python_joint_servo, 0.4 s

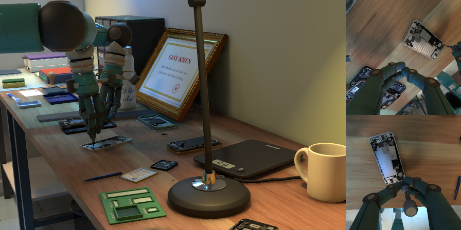R joints 108 53 -80 105 85 -85 161, 503 -108 63, 7 -8 -99, 8 -99 8, 4, tips 0 -11 145, 12 8 146, -12 12 146. L joints 108 27 -70 47 -81 95 -95, 581 20 57, -28 -12 -95, -70 -65 29, 0, tips 0 4 145, 12 -4 146, -12 -5 146. Torso joints 382. Base. Camera 172 -1256 391, 43 87 -25, 90 -45 -2
right.servo_j([1.891, 0.932, -1.399, 1.824, 1.479, -1.485, 2.809])
right.gripper.move(0.004)
right.move_thumb(0.000, -0.011, 0.145)
right.move_index(0.012, 0.008, 0.146)
right.move_middle(-0.012, 0.012, 0.146)
left.servo_j([1.881, 0.468, -1.222, 0.815, -1.407, 1.656, -1.654])
left.gripper.move(0.000)
left.move_thumb(0.000, 0.004, 0.145)
left.move_index(0.012, -0.004, 0.146)
left.move_middle(-0.012, -0.005, 0.146)
torso.move(0.382)
base.move(0.000, 0.000, 0.000)

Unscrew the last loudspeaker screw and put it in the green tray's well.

right.servo_j([1.885, 0.929, -1.401, 1.821, 1.473, -1.480, 2.808])
right.gripper.move(0.000)
right.move_thumb(0.000, 0.003, 0.139)
right.move_index(0.012, 0.003, 0.144)
right.move_middle(-0.012, -0.005, 0.138)
left.servo_j([1.881, 0.466, -1.222, 0.811, -1.407, 1.656, -1.656])
left.move_thumb(0.000, 0.003, 0.144)
left.move_index(0.012, -0.003, 0.146)
left.move_middle(-0.012, -0.004, 0.145)
